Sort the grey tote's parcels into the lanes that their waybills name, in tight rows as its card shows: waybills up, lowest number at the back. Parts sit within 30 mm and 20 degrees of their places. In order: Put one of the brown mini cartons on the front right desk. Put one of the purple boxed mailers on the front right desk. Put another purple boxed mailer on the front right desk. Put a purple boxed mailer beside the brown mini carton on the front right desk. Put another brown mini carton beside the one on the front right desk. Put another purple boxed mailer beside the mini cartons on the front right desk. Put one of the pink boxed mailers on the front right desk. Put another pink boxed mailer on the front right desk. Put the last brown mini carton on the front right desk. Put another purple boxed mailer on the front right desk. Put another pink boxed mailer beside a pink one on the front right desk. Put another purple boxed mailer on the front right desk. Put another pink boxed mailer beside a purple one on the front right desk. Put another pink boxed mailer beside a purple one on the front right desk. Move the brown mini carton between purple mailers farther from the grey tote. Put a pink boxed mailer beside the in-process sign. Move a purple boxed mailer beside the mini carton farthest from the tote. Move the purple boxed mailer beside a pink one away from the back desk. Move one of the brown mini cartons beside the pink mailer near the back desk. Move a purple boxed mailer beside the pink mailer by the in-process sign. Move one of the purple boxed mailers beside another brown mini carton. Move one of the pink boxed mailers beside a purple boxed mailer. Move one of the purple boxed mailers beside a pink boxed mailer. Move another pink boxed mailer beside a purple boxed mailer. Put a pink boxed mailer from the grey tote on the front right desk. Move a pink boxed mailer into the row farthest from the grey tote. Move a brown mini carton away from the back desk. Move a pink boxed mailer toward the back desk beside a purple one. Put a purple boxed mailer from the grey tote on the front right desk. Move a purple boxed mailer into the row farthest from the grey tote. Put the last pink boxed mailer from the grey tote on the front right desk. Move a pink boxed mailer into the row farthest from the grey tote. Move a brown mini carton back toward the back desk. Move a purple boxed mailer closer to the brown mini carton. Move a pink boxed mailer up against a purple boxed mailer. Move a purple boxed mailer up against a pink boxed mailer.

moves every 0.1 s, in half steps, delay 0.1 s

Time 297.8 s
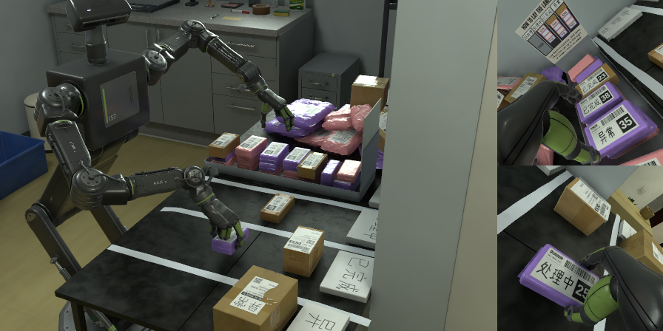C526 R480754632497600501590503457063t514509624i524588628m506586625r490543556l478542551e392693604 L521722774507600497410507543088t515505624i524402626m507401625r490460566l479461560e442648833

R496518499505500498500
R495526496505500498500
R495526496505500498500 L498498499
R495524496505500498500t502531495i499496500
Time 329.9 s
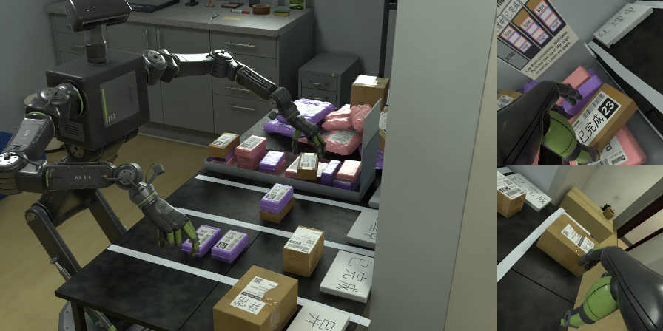C526 R452722576506600497590493456084t515497625i523596625m506596625r490540566l479539559e350671588 L550738751507600497412507546083t515503624i523404625m506405625r490460566l478461560e469673812

hold
L497498501
L498498499500498500500
L497500497500490500500
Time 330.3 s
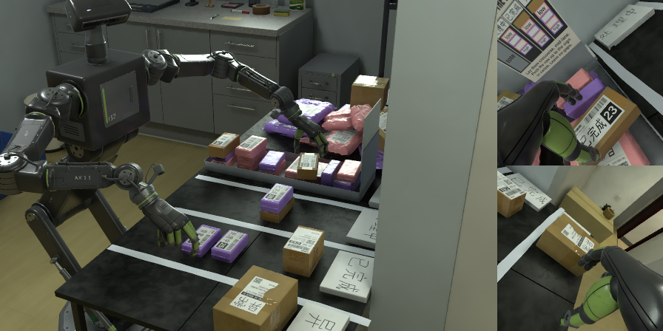C526 R452722576506600497590493456084t515497625i523596625m506596625r490540566l479539559e350671588 L550738751507600497411507546084t515503624i523404625m506404625r490460566l478461560e469673812

L494502494500480500500e506498494
L491504490500472500500
L491502490500468500500
L491510490500468500500
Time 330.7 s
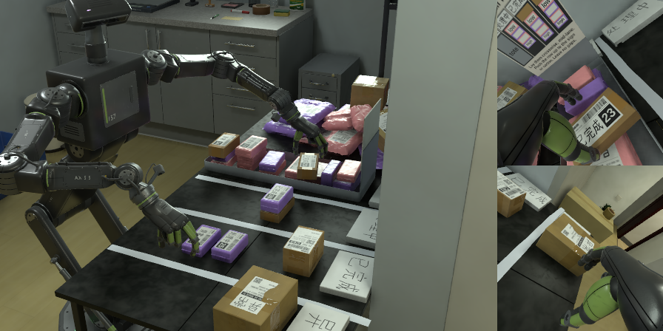C526 R452722576506600497590493456084t515497625i523596625m506596625r490540566l479539559e350671588 L550739749507600498405507531084t515503624i523404625m506404625r490460566l478461560e470674810

L493520491498472499500
L495536496500484500500
L496544499500494500500
L497530501
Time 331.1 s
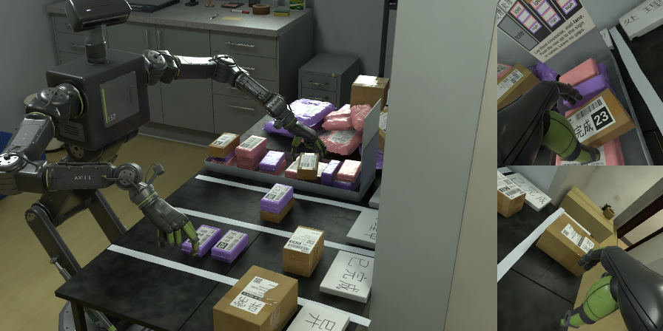C526 R452722576506600497590493456084t515497625i523596625m506596625r490540566l479539559e350671588 L549747748507600499401507515084t515503624i523404625m506404625r490460566l478461560e472678808

L497510501
hold
hold
hold
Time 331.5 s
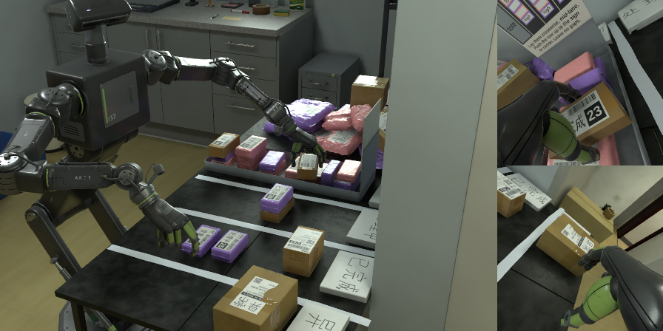C526 R452722576506600497590493456084t515497625i523596625m506596625r490540566l479539559e350671588 L548748748507600499401507515084t515503624i523404625m506404625r490460566l478461560e472678807

hold
L500496500
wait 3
Lt500493500i500505500m500505500
hold
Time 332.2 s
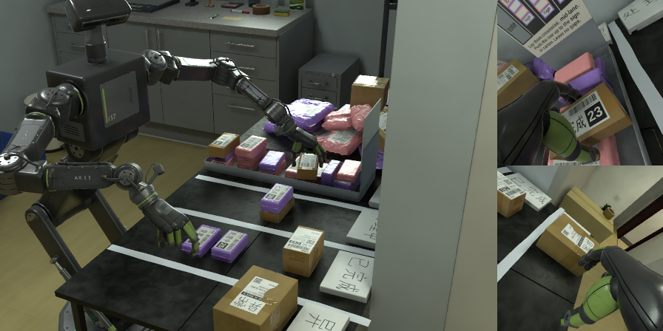C526 R452722576506600497590493456084t515497625i523596625m506596625r490540566l479539559e350671588 L549748748507600499401507515081t515501624i523405625m506405625r490460566l478461560e472678807

Lt500493500i500505500m500505500
Lt500494500i500505500m500505500
Lt500494500i500505500m500505500
Lt500494500i500505500m500505500
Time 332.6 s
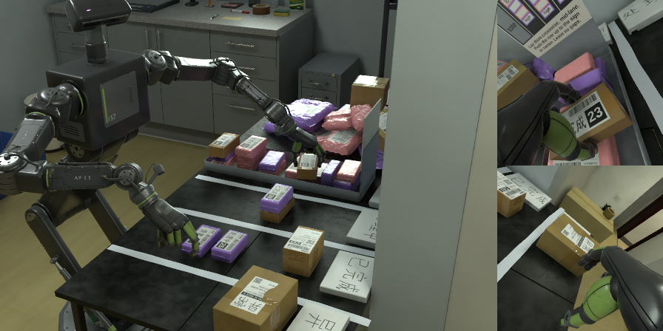C526 R452722576506600497590493456084t515497625i523596625m506596625r490540566l479539559e350671588 L549748748507600499401507515067t515494624i524412625m506411625r490460566l478461560e472678807

Lt500493500i500503500m500502500
Lt501480499i500509500m500508499r500500498l501500498
Lt502468496i499515500m500514498r500500497
Lt502465494i499517499m500517497l501500497
Lt502465493i499519499m500518497r500500497l501500497
Lr500500497
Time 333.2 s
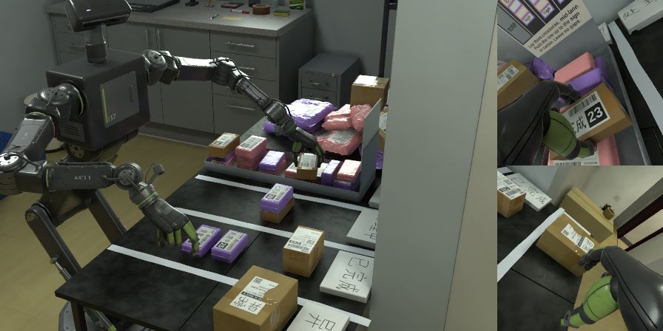C526 R452722576506600497590493456084t515497625i523596625m506596625r490540566l479539559e350671588 L549748748507600499401507515064t515491624i524412625m506412625r490460563l479461557e472678807

L500484500r500500497l501500498
L500458500r500500497l500500498
L498432493
L493420477500504500500i498519499r500499497l500500498
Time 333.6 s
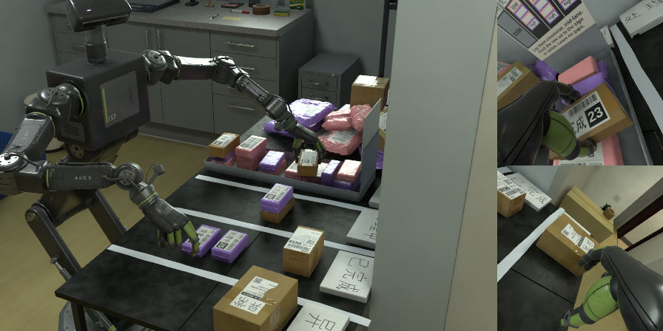C526 R452722576506600497590493456084t515497625i523596625m506596625r490540566l479539559e350671588 L549741747507600499401507515064t515491624i524412625m506412625r491460559l479461554e471676809

L491430452500506500500
L490460425500510500500
L489484403500512500500t503466493r499499499l500499499e533514446
L488492399500514500500e533514442
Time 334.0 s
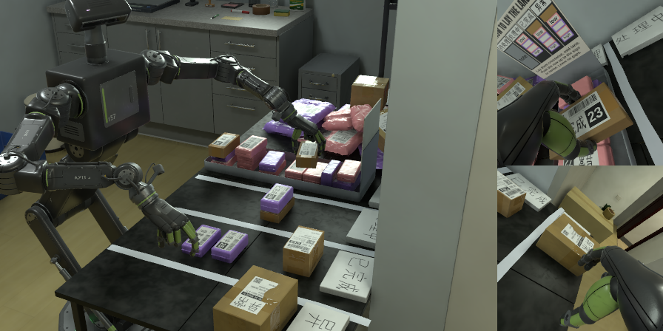C526 R452722576506600497590493456084t515497625i523596625m506596625r490540566l479539559e350671588 L547731733507600498403507522064t515491624i524412625m506412625r490459557l479461553e476676802

L488494399500514500500
L486500400500514500500r500499499l500499499
L486504400500514500500
L487506402500512500500
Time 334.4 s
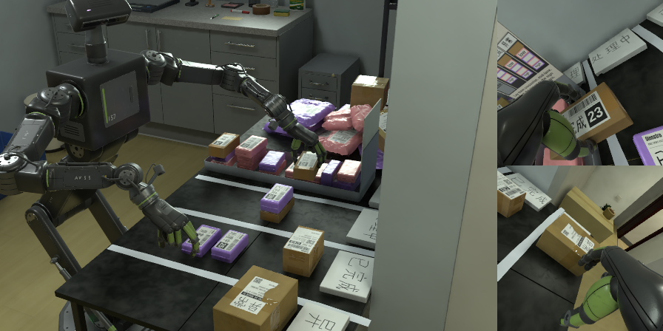C526 R452722576506600497590493456084t515497625i523596625m506596625r490540566l479539559e350671588 L545732708506600498406507533064t515491624i524412625m506412625r490458556l478459551e482680788

L487516404500512500500
L488528407499512497500e513518424
L488544418499512497500
L490560431500510500500
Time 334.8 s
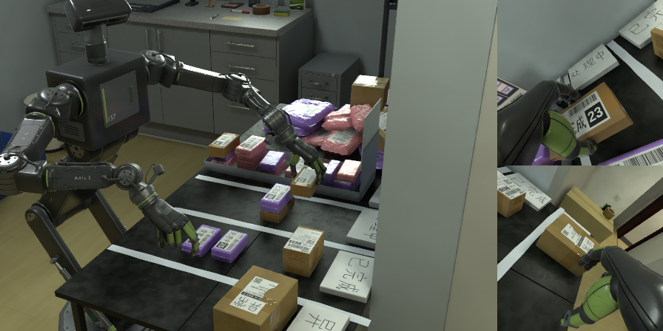C526 R452722576506600497590493456084t515497625i523596625m506596625r490540566l479539559e350671588 L542740689507600497409507541064t515491624i524412625m506412625r490458556l478459551e485685772

L493570453500506500500
L495566479
L498548499
L499522504
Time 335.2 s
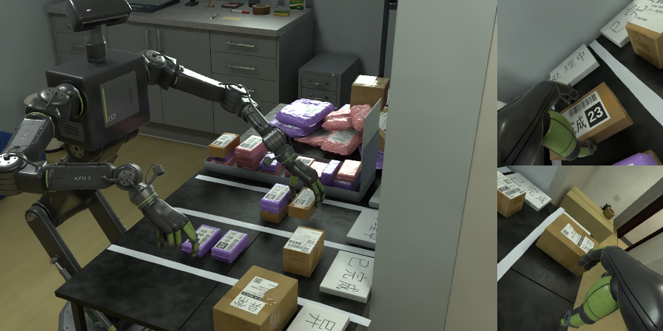C526 R452722576506600497590493456084t515497625i523596625m506596625r490540566l479539559e350671588 L542752684506600497410507543064t515491624i524412625m506412625r490458556l478459551e483691765

L499502502498502499500
hold
L499496504500500500500
L497506503
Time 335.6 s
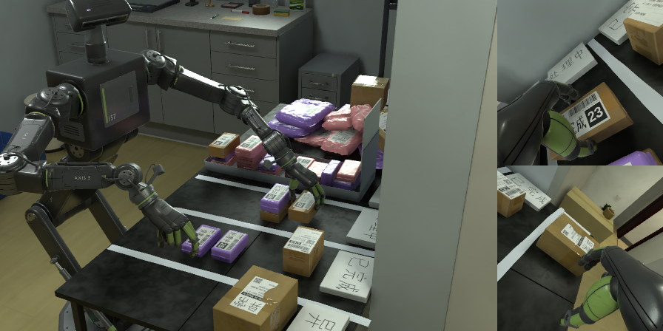C526 R452722576506600497590493456084t515497625i523596625m506596625r490540566l479539559e350671588 L542752684506600497410507543064t515491624i524412625m506412625r490458556l478459551e483691765

L497524503
L497536503
L497534503
L497524503
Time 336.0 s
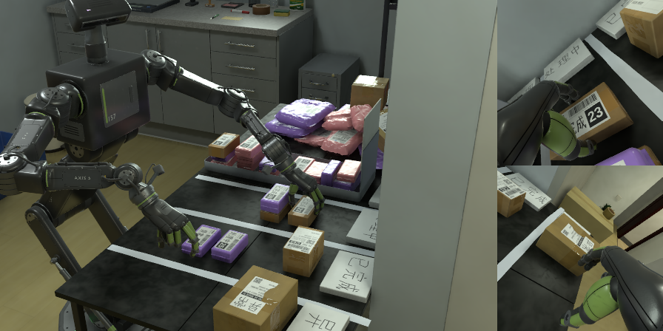C526 R452722576506600497590493456084t515497625i523596625m506596625r490540566l479539559e350671588 L542759684506600497410507543064t515491624i524412625m506412625r490458556l478459551e482694763

hold
hold
L499510504
hold
L497506503t501482498i499509500m500509499
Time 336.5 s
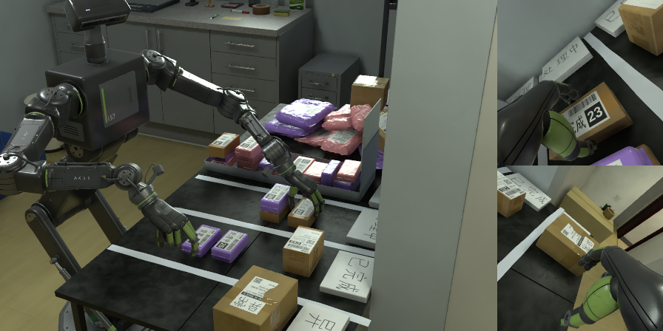C526 R452722576506600497590493456084t515497625i523596625m506596625r490540566l479539559e350671588 L541759684506600497410507543064t515491624i524412625m506412625r490458556l478459551e482695763

L497500503t500499500i500499500m500500501
L499498504t500502500i500498500m500498500
Lt500504500i500496500m500496500
L497486503t500513499i500490500m500490499r500501502l500501502
L497464503t500512500m500489500r500503503l501502503e510480508
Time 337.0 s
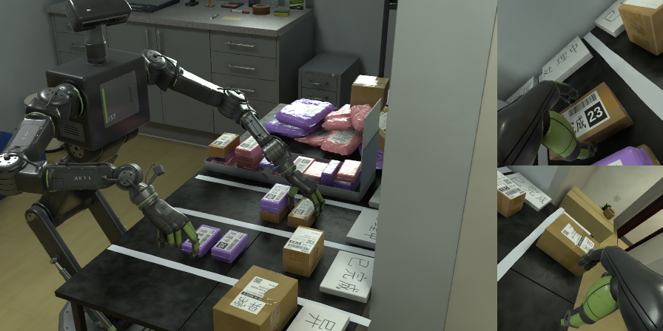C526 R452722576506600497590493456084t515497625i523596625m506596625r490540566l479539559e350671588 L541759684506600497410507543071t515495624i524408625m506408625r490458556l478459551e482694764

L499440502t500507500i500496500m500495500r500501506l500501505
L499426502i500502500m500502500r500501504
L499422502t500498500i500503500r500500503l500500502
L499428502r500500502l501500502
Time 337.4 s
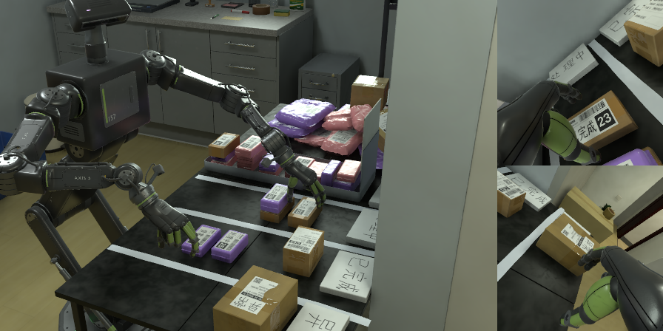C526 R452722576506600497590493456084t515497625i523596625m506596625r490540566l479539559e350671588 L541746684507600497410507543086t515504624i524403626m506402625r490460562l478460556e484688767

L497448501r500500502
L499474502r500500502
Lr500500502l500500502
Lr500500502
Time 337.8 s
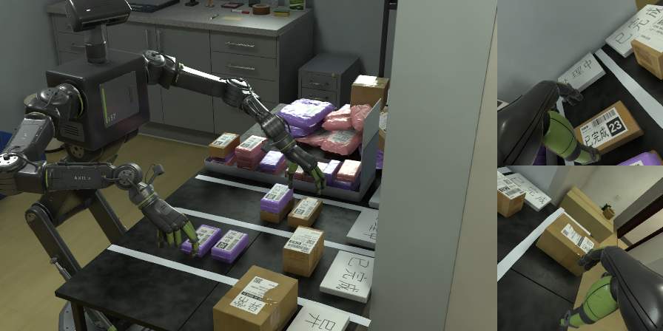C526 R452722576506600497590493456084t515497625i523596625m506596625r490540566l479539559e350671588 L541738684506600497410507543084t515503624i524404625m506404625r490460565l479461559e485686768

hold
B503499499
B513496496
B526492492
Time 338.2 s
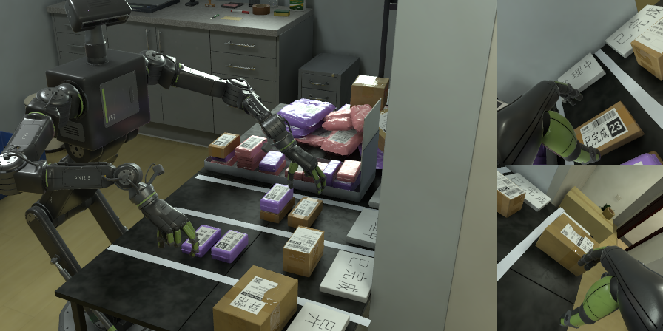C526 R452721575506600496589493456084t515497625i523596625m506596625r490540566l479539559e351671586 L542737683507600497410508544084t515503624i524404625m506404625r490460566l479461559e487686765

B536488489
B540487488
B538488489
B528491492
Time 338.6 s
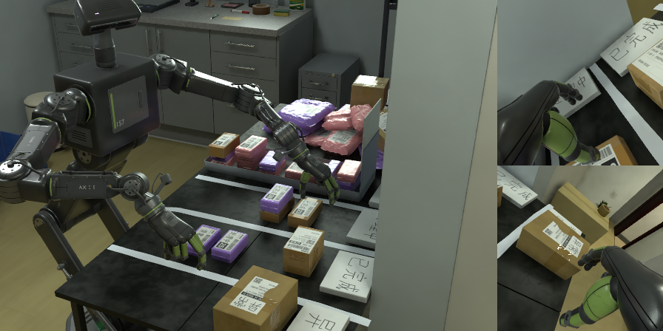C526 R460723558506600497588494453084t515497625i523596625m506596625r490540566l479539559e358671574 L553738662506600497412507547084t515503624i524404625m506404625r490460566l479461559e499686748

B514495496
hold
hold
hold
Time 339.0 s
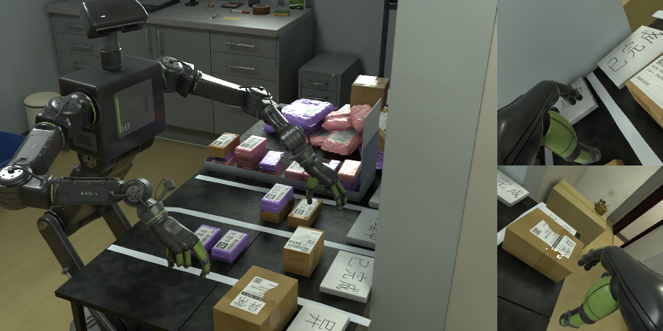C526 R459721556506600496588493452084t515497625i523596625m506596625r490540566l479539559e358671571 L554737660507600497412508547084t515503624i524404625m506404625r490460566l479461559e502685746

hold
hold
hold
hold
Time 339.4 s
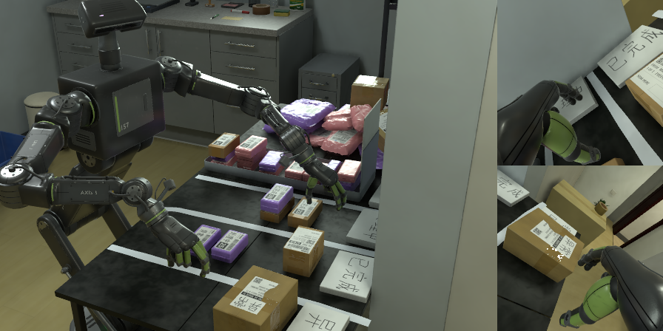C526 R461722555506600497588493452084t515497625i523596625m506596625r490540566l479539559e359671572 L554738659506600497412507547084t515503624i524404625m506404625r490460566l479461559e502686745

hold
hold
L510496531
L523494561500498500500
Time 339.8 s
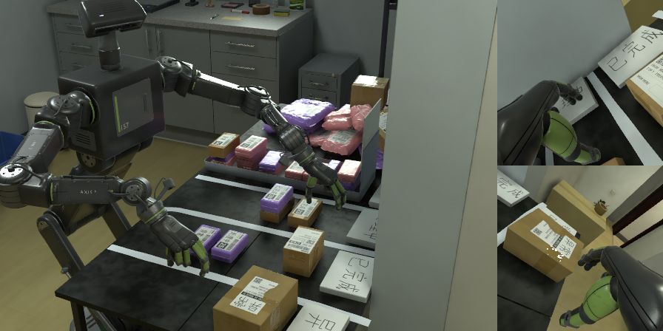C526 R460722555506600497588493452084t515497625i523596625m506596625r490540566l479539559e359671572 L556737663506600497412507547084t515503624i524404625m506404625r490460566l479461559e502685747

L533490588500496500500
L537488600500496500500
L539488607
L539488607500496500500e490476566
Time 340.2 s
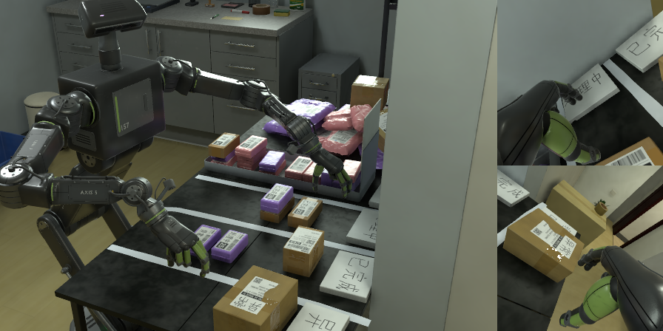C526 R460722556506600497588493452084t515497625i523596625m506596625r490540566l479539559e359671572 L563736682507600497411507545084t515503624i524404625m506404625r490460566l479461559e500683762

L539488607
L539490607500496500500
L535494607
L533500607500496500500
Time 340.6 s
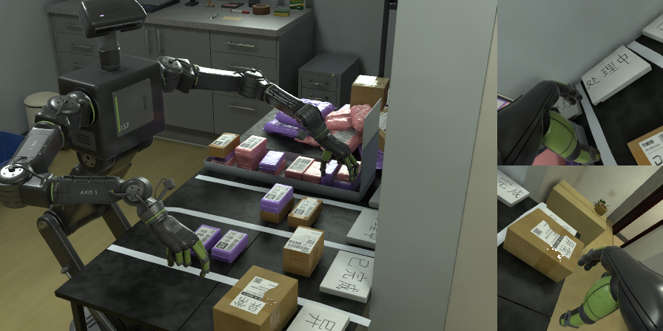C526 R460722556506600497588493452084t515497625i523596625m506596625r490540566l479539559e359671572 L571734704507600497410507543084t515503624i524404625m506404625r490460566l479461559e497678775

L537504606500496500500
L542504604500496500500
L546506605500496500500
L542510599500496500500
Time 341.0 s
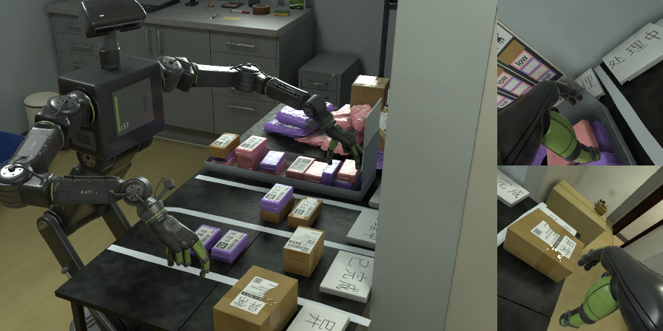C526 R460722556506600497588493452084t515497625i523596625m506596625r490540566l479539559e359671572 L580736727506600497409507540084t515503624i524404625m506404625r490460566l479461559e493676782

L533510588e498494506
L524508572500498500500
L513502541
L502500511
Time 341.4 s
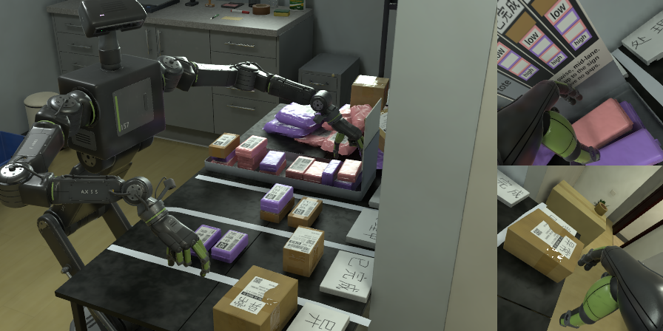C526 R460722556506600496588493452084t515497625i523596625m506596625r490540566l479539559e359671572 L586738742506600497408507539084t515503624i524404625m506404625r490460566l479461559e493676782

hold
L498496499
hold
L499500497500498500500
L506518487500496500500
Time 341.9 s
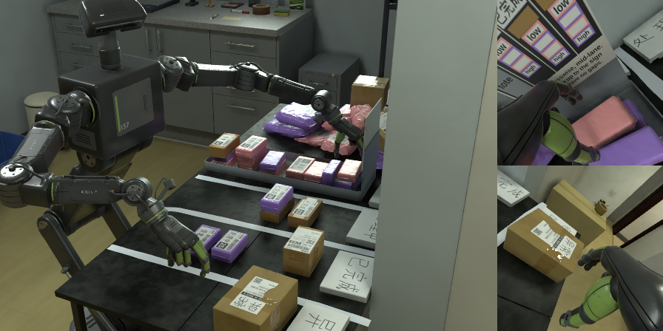C526 R460722556506600497588493452084t515497625i523596625m506596625r490540566l479539559e359671572 L586738742506600497408507538084t515503624i524404625m506404625r490460566l479461559e493676782

L515536480501496498500
L510544482500496500500
L505540491500498500500
L503524497m500498500
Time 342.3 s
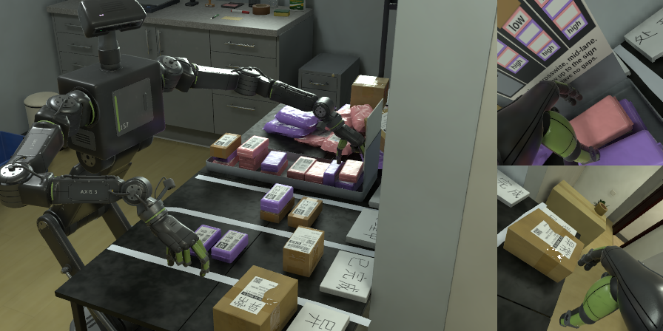C526 R460722556506600497588493452084t515497625i523596625m506596625r490540566l479539559e359671572 L589744739507600497407508536084t515504624i524404625m506407626r490460566l479461559e495680777

L503526499t501498501
L505528498m500496499
L510528495t501497501m500495499
L513528494m500493499
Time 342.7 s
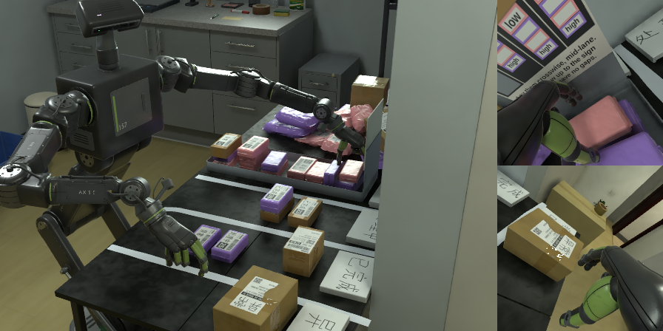C526 R459721556506600497588493452084t515497625i523596625m506596625r490540566l479539559e359671572 L589744739507600497407508535084t514505624i524404625m506408626r490460566l479461559e496680774

L513528492t501496501
L511528493m500492498
L508524496t502495501m500491498
L503506499
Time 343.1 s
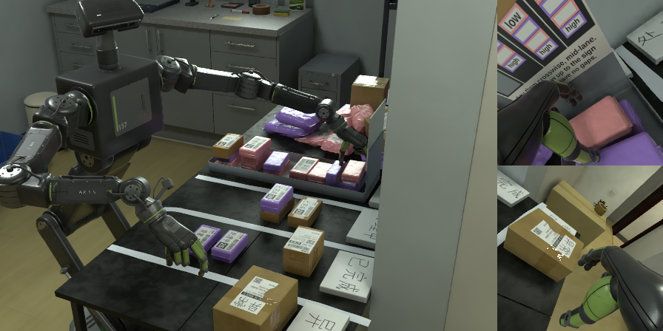C526 R460721556506600497588493452084t515497625i523596625m506596625r490540566l479539559e359671572 L591744738507600497407507535084t514504624i524404625m506407626r490460566l479461559e497681772

L499486504t502495501m500490498
L489466513m500492498
L477454524t500500501
L476466519t499502500m500500499
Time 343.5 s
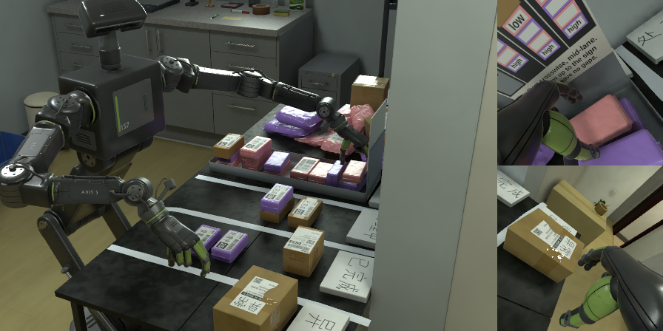C526 R461722556506600497588493452084t515497625i523596625m506596625r490540566l479539559e359671572 L589740741506600498407507536084t516500625i524404625m506398624r490460566l479461559e495677779

Lt499503499m500505501
L496496501m500506501
hold
Lm500502501
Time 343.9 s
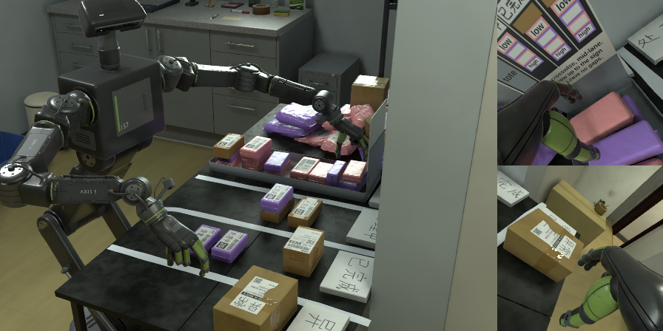C526 R460722556506600496588493452084t515497625i523596625m506596625r490540566l479539559e359671572 L588738742507600497407507536084t515502624i524404625m506402625r490460566l479461559e494677781

hold
L496506494
L493526485
L493540483
